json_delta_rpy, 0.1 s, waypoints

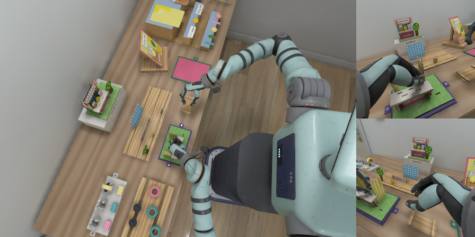R 419 -241 964, 10 63 -77, 99 -15 0, 21, tips 13 23 104, 18 56 105, 3 56 105. L 438 -73 918, 1 -61 -80, -99 12 -11, 0, tips 12 -35 105, 17 -46 106, 3 -46 105. Base. Camera 415 85 1809, 4 -28 -96, -99 -15 0

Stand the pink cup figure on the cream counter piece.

{"right": {"position": {"x": 0.2, "y": -0.3, "z": -0.1}, "rotation": {"roll": -0.3, "pitch": 0.2, "yaw": 0.0}, "grip": 0.27, "thumb": {"thumb_x": 0.1, "thumb_y": -0.3, "thumb_z": 0.1}, "index": {"index_x": 0.0, "index_y": 0.2, "index_z": 0.0}}, "left": {"position": {"x": -0.1, "y": -0.3, "z": -0.2}, "rotation": {"roll": -0.2, "pitch": 0.0, "yaw": 0.0}, "thumb": {"thumb_x": 1.1, "thumb_y": -5.8, "thumb_z": -1.7}, "index": {"index_x": -0.3, "index_y": 2.9, "index_z": -1.1}, "middle": {"middle_x": 0.2, "middle_y": 1.4, "middle_z": -0.6}}, "base": {"forward": -0.1, "left": -0.1, "turn_left": 0.0}}
